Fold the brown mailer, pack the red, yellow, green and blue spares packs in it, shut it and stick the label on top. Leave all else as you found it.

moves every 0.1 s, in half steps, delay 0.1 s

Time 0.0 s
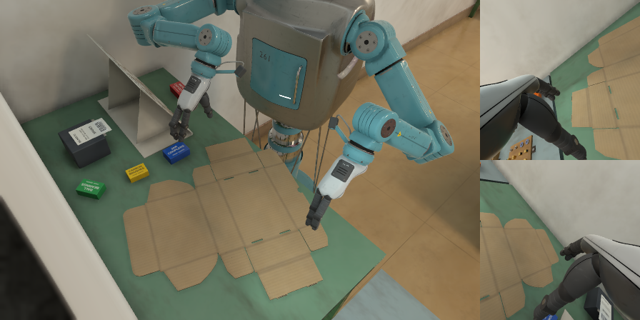C547 R475653426500600500437500422096t515488623i521606624m504606625e438618494 L555662368500600500562500578096t515512623i521394624m504394625e627652411

hold
R500494500e498486502 L500494500
R500480500e499460504 L500482500e508474500
R500464502e502436508 L500464502e512452500
R502452502e504424509 L502450502e510442500
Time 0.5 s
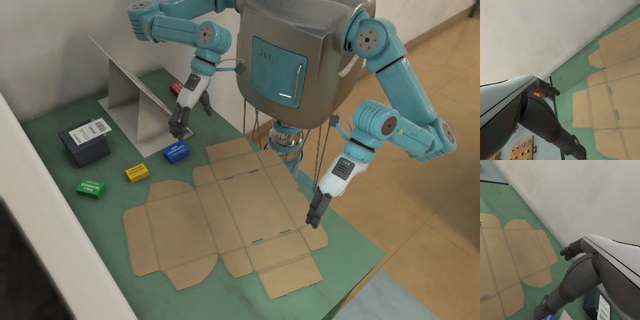C547 R475650426500600500437500422096t515488623i521606624m504606625e438615495 L555659368500600500562500578096t515512623i521394624m504394625e627650411

R500444502e504422511 L500444502e506440499
R500448500e506428511 L500448500e506442501
R500452500e506436509 L500452498e506446501
R500456500e506442509 L500458498e505450503
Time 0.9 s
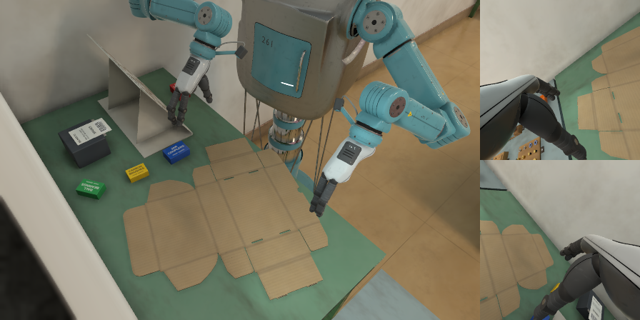C547 R476639426500600500437500422096t515488623i521606624m504606625e439599497 L555648369500600500563500578096t515512623i521394624m504394625e629637411

R500458498e506442509 L500458500e505450503
R498464498e505444507 L500462500e505450505
R500472500e505452507 L500472500e507456507
Re503470504 L500488498e507472505
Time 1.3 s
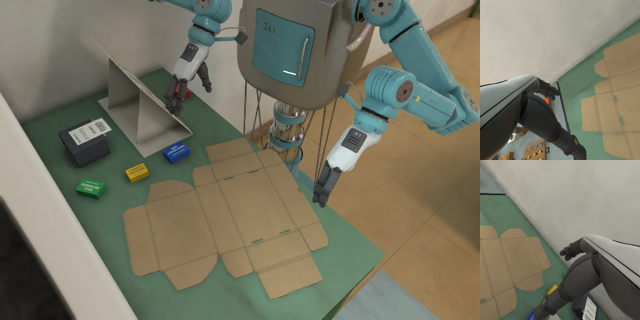C547 R475631426500600500437500422096t515488623i521606624m504606625e440586498 L555639368500600500562500578096t515512623i521394624m504394625e630626411

R500498498
hold
hold
L500498502
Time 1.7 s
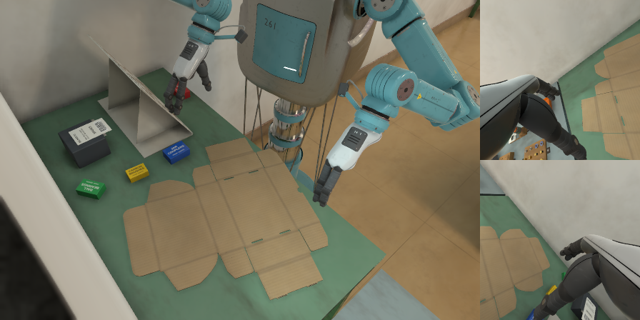C547 R475630426500600500437500422096t515488623i521606624m504606625e440583499 L555639368500600500562500578096t515512623i521394624m504394625e631623412

R500498502
hold
R504502501501500496500
R511508504502502489500
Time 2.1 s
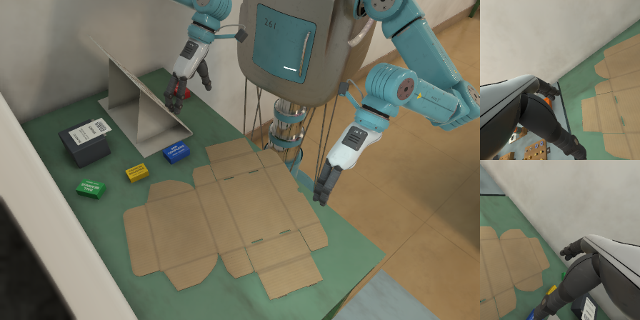C547 R476630426500600500437500422096t515488623i521606624m504606625e440583499 L555639368500600500562500578096t515512623i521394624m504394625e631623412

R522514506502504481500e495506505
R533520510502506471500e497504505
R543522512505508462500e492508510
R554522514507510454500e492514510
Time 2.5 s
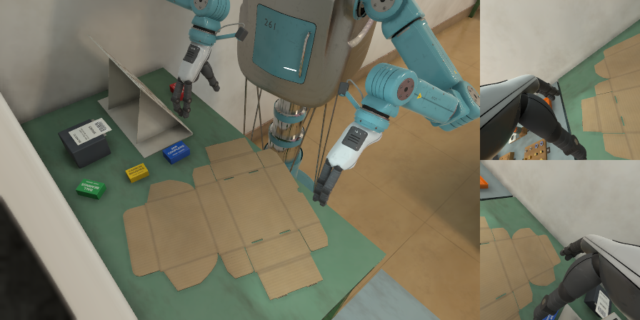C547 R482633427517599501436512424096t515488623i521606624m504606625e440584500 L555639368500600500562500578096t515512623i521394624m504394625e631623412

R565520518509516445500e490520512
R571510520512520436500e491520514
R578502521514526428500e487522519
R582490520519532421500e489526518
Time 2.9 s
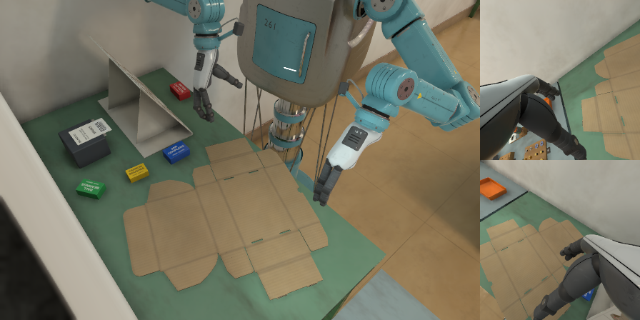C547 R497636431556583503439544434096t515488623i521606624m504606625e438587502 L555639368500600500562500578096t515512623i521394624m504394625e631623412

R581476518524536416500e488526521
R576460513529542411500e488528523
R566446505538548405500e489532525
R550432494545554399500e489532527
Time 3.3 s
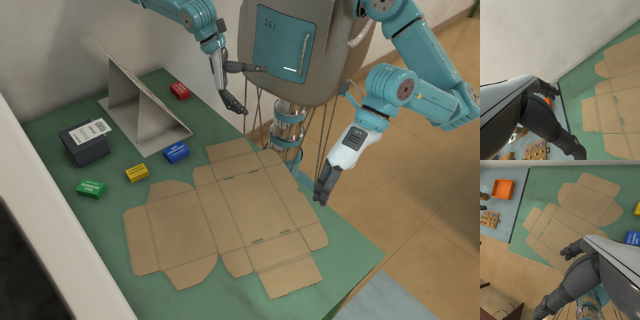C547 R515628434593535491465585461096t515488623i521606624m504606625e436593506 L555639368500600500562500578096t515512623i521394624m504394625e631623412

R529422480552560396500e489532529
R507416464559564390500e493536526
R483416444569566384500e496534521
R458420425576568379500e500530512
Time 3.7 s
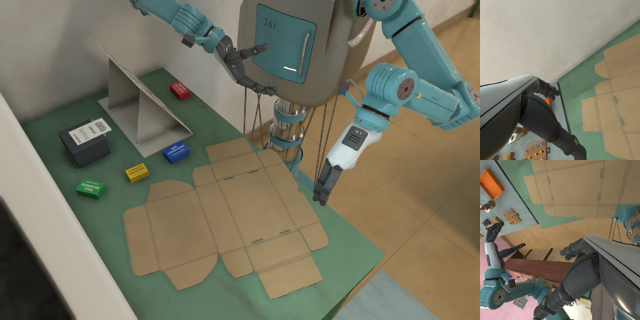C547 R520609427582473450531595500096t515488623i521606624m504606625e434599511 L555639368500600500562500578096t515512623i521394624m504394625e631623412

R437430411577568376500
R422446406575564377500
R412470409573562377500
R406496419573558375500
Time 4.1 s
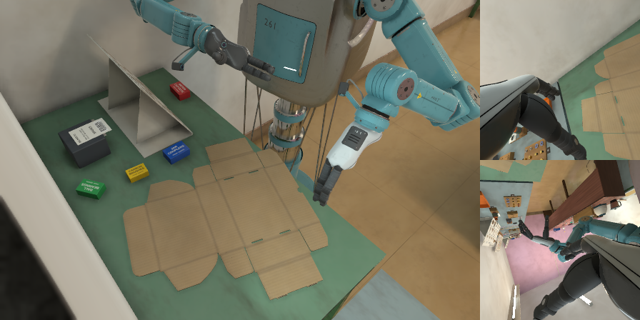C547 R503596406515469406595530505096t515488623i521606624m504606625e435604512 L555639368500600500562500578096t515512623i521394624m504394625e631623412

R403522432568558374500e513520485
R406546448567558374500e513518485
R414566466563558377500e514520487
R427582482560558382500e516520487
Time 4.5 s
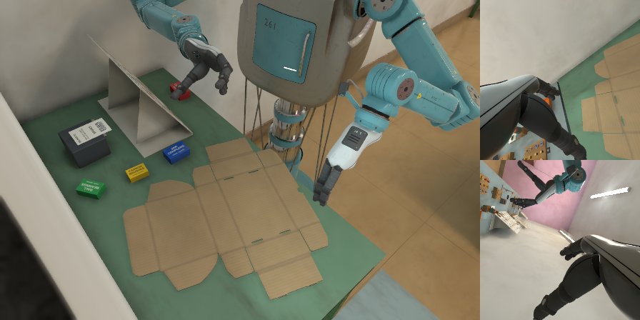C547 R481604394470528409577451460096t515488623i521606624m504606625e438608508 L555639368500600500562500578096t515512623i521394624m504394625e631623412

R443592499557560387500e516518487
R458598513552562396500e515516485
R471598526550562406500e514516487
R477590537549562421500e512512489
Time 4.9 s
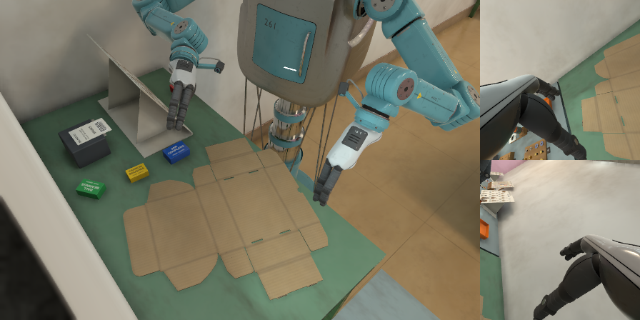C547 R470626396483580443501442418096t515488623i521606624m504606625e441612506 L555639368500600500562500578096t515512623i521394624m504394625e631623412

R481574547545558440500e510508490
R476562552541550461500e505504495
R472548555538542478500
R470536555535534489500
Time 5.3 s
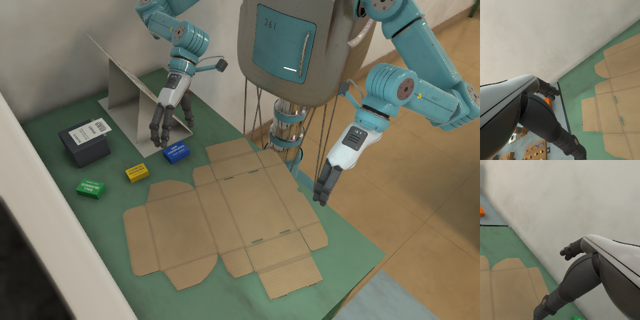C547 R466642407503597474450479416096t515488623i521606624m504606625e443614504 L555639368500600500562500578096t515512623i521394624m504394625e631623412

R474528552531530494500
R479522547528526496500
R484516542524520499500
R487512535520516500500
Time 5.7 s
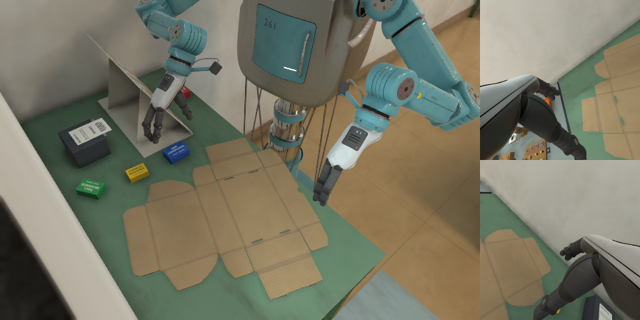C547 R462648419505600494432499426096t515488623i521606624m504606625e443614504 L555639368500600500562500578096t515512623i521394624m504394625e631623412

R489508529514514499500
R494504520510510500500
R496502513508506500500
R499500504504502499500
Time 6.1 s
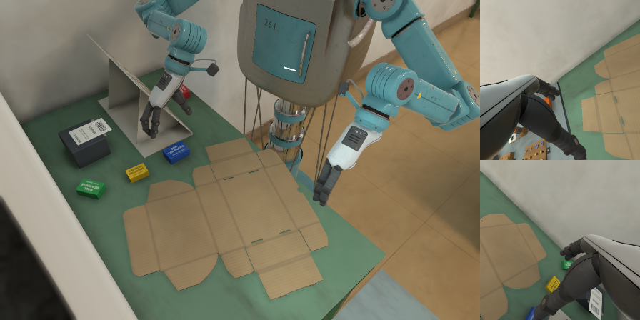C547 R460649425505600504426506433096t515488623i521606624m504606625e443613504 L555639368500600500562500578096t515512623i521394624m504394625e631623412

hold
hold
hold
B497505495
B492515483
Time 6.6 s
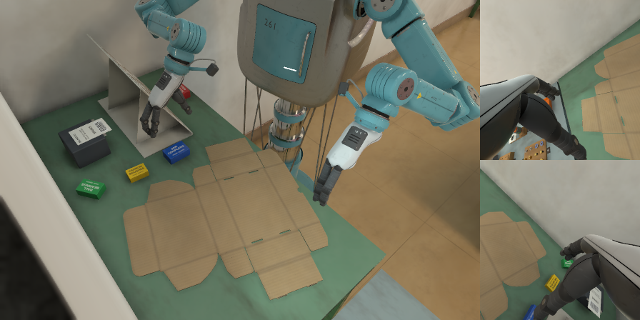C547 R460649425505600505426507433096t515488623i521606624m504606625e443613504 L555639368500600500562500578096t515512623i521394624m504394625e631623412

B486527469
B481538458
B477547450
R502500499 B474552444
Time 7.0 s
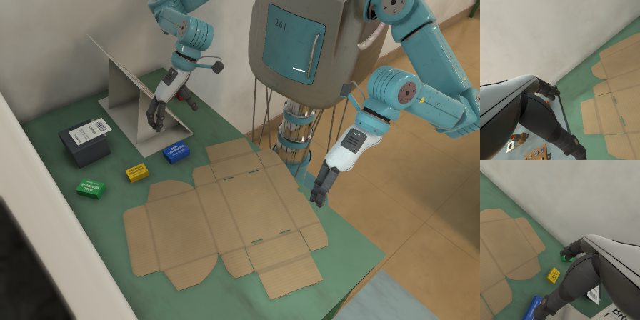C547 R464649431506600504420507440096t515488623i521606624m504606625e454613511 L554639367500600500569500573096t515512623i521394624m504394625e633623403

B473553441
B474552442
B477548446
B480541454
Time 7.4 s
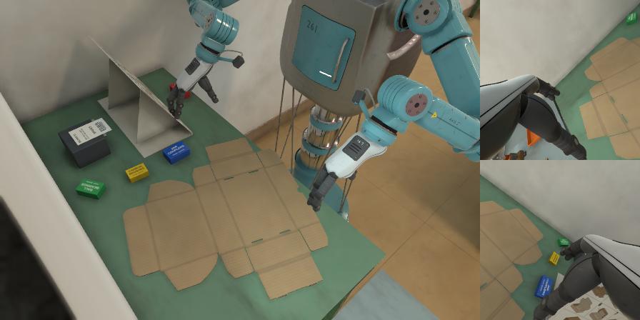C547 R476649442506600503411507455096t515488623i521606624m504606625e480613522 L554639363500600500581500559096t515512623i521394624m504394625e638623385

B485531465
B490519478
B496507491
hold
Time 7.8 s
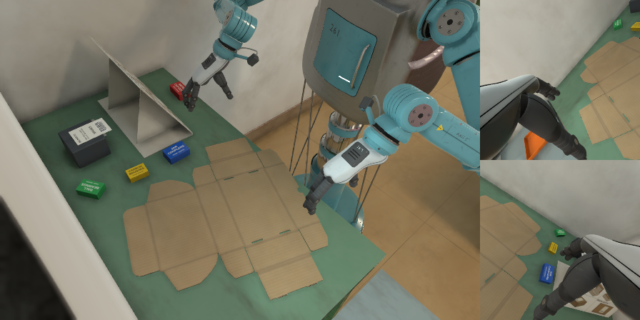C547 R485649447506600502406507465096t515488623i521606624m504606625e497613527 L552639360500600500587500550096t515512623i521394624m504394625e638623372

hold
hold
L502500499
hold
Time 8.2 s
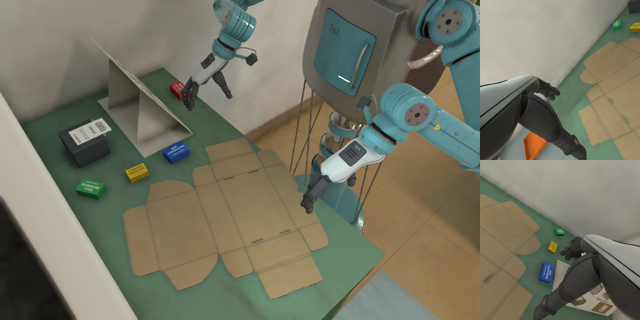C547 R484649448507600502406507465096t515488623i521606624m504606625e497613527 L552639360500600500587500550096t515512623i521394624m504394625e638623372

hold
hold
hold
R500516500t500502501i500498501m500497500 L487520494501502497500t500498501i500502501m500503500
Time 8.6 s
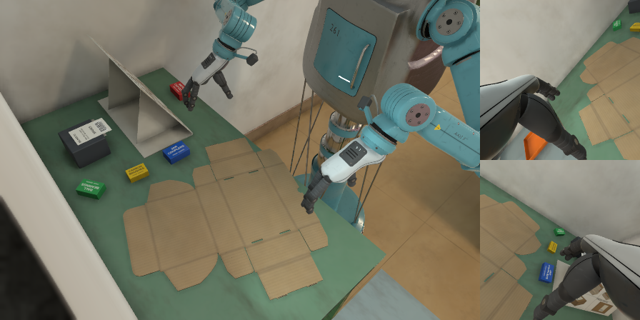C547 R484649448507600502406507465096t515488623i521606624m504606625e497613527 L552639360500600500587500550096t515512623i521394624m504394625e638623372

R500534500t500508501i500492501m500492500 L471544488501502494500t500492501i500508501m500508500
R498554501t500511501i500489501m500488500 L456568483500504493500t500489501i500511501m500512500
R498564501t500512500i500487500m500488500 L448584479500506493500t500488500i500513500m500512500
R498578501t500512500i500489500m500488500 L441596476500510493500t500488500i500511500m500512500
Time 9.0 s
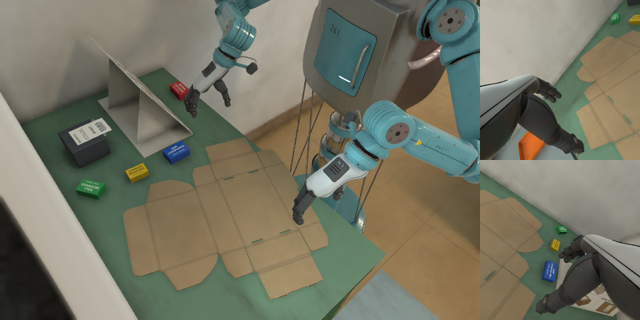C547 R484658448507600503406507465084t515497624i521595626m504596625e499616528 L545649357504600501588496548083t515502624i521405626m504404625e633626373

R500584500t500512500i500489500m500488500 L438602474499510496500t500488500i500511500m500512500
R500588500t500503500i500499500m500499500e515532505 L437604472502510499500t500496500i500502500m500501500
R500586500t500510500i500495500m500498500e517528504 L438602471501510502500t500487500i500508500m500503500
R500576500t500502500i500498500m500497500e517528501 L444596472501510502500t500496500i500504500m500504500
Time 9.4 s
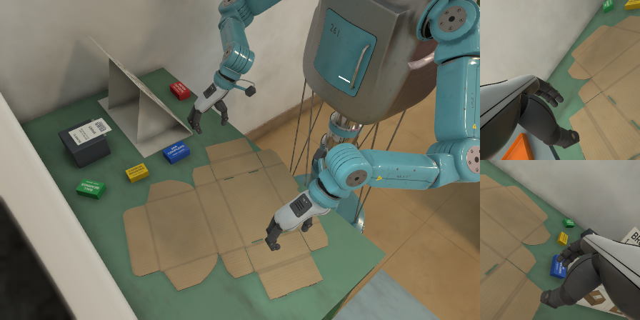C547 R484675448507600503406507465063t515508624i521586626m504587625e502624529 L532671352508600502591492541062t515491624i521415626m504413625e621632377

R501564502t500504500i500495500m500495500e516524499 L450588478501510502500t500497500i500504500m500505500
R499550503i500497500m500495500 L460570483499508503500t500499500i500502500m500501500
R500536500t500510499i500494499m500498499 L470550486499504503500t500488498i500509499m500503499
R502522499t500501500i500499500m500498500 L485528491499502503500t500501500i500500499m500502500
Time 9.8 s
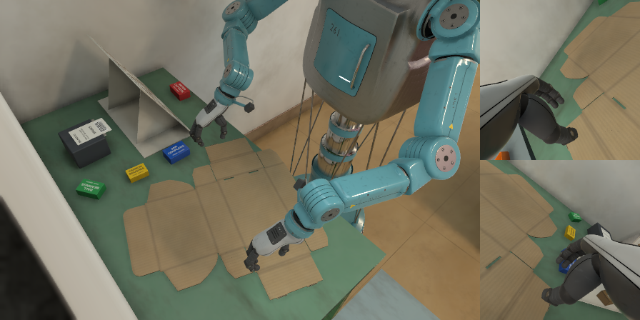C547 R484688448507600503406507466053t515513624i521581625m504582625e505628529 L523687348507600503593492535051t515485624i521421626m504417625e609635382

Lt500504500i500497500
hold
hold
hold
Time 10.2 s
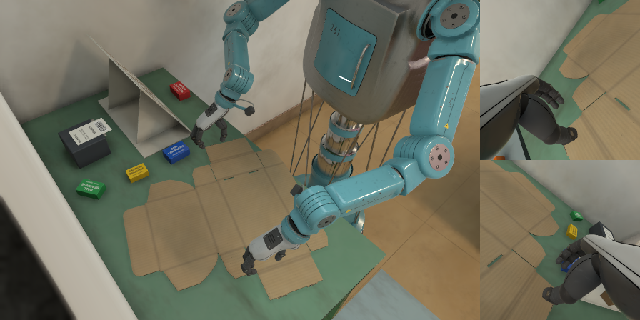C547 R484690448507600502406507465051t515514624i521580626m504580625e506630528 L521690347507600502594493534052t515486624i521420625m504420625e606635383

R502522499501500497500 L501522502501500497500
R505546497503500493500 L502548503503500493500
R508564497503500491500 L503562505503500491500
R508564495503500491500 L506562506503500491500
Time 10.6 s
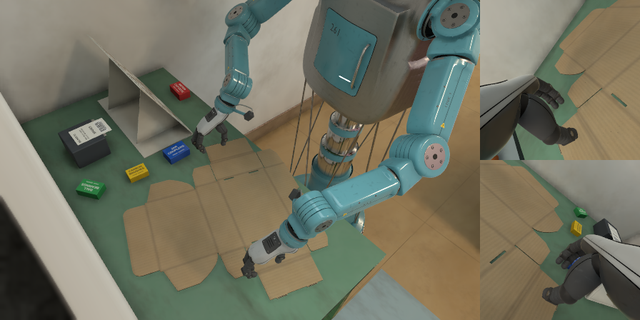C547 R485696448510599504407511466051t515514624i521580626m504580625e507631527 L522696347510599504593490534052t515487624i521420625m504420625e604635384

R508556497 L507556507
R508542497 L504544507
R504524499 L502524503
hold
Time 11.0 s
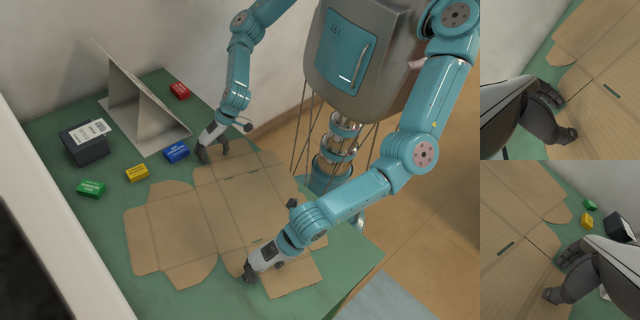C547 R486705447512599504407513466051t515514624i520579625m504580625e511635524 L522705348512599504593488534051t515487624i521421625m504420625e600636387

Ri501502500
L504516502
hold
R508512502502498496500i501503501m500501501 L509514506i501497501m500498501
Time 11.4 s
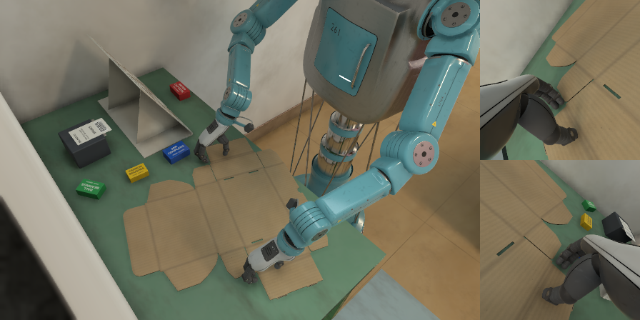C547 R486705447511599504407512466051t515514624i521579625m504580625e511635524 L522705348511599504593489535050t515487624i521422625m504421625e600636387

R514508503 L517510511501498494500
R518506505502496496500i501503501m500501501e494498509 L529508519501496494500i501497500m500498500
R521508510502492496500 L542510525502494496500i501499500m500499500
R521508515502490496500i502499500 L552510528502492496500i501502500
